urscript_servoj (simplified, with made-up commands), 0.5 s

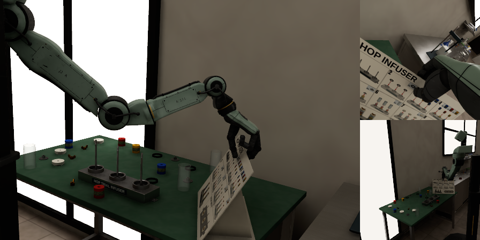R joints 65 43 70 -8 -80 14, 387 -680 251, -1 5 -100, 18 -98 -5, 20, tips 19 37 148, 31 77 150, 8 77 150, -13 50 71. Torso joints 766. Base. Camera -914 -798 660, 94 25 -23, 27 -96 5
servoj([1.1350, 0.7472, 1.2225, -0.1431, -1.3914, 0.2359])
rq_move(210)
set_thumb([0.019, 0.037, 0.148])
set_index([0.031, 0.077, 0.150])
set_middle([0.008, 0.077, 0.150])
set_ring([-0.013, 0.050, 0.071])
set_torso([0.766])
set_base([0.000, 0.000, 0.0000])

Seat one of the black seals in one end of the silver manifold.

rq_move(177)
set_thumb([0.019, 0.029, 0.149])
set_index([0.031, 0.083, 0.150])
set_middle([0.008, 0.083, 0.150])
set_ring([-0.013, 0.049, 0.079])
set_base([0.000, 0.000, 0.0001])
